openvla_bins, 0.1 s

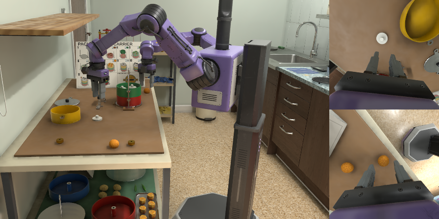R -105 -146 1846, -3 95 33, 91 16 -39, 54. L -300 -66 1437, -2 94 34, -82 -21 53, 32. Base. Camera 536, 2 -94 -33

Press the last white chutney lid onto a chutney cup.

128 128 128 128 128 128 148 128 139 129 128 130 128 86 128 128 128
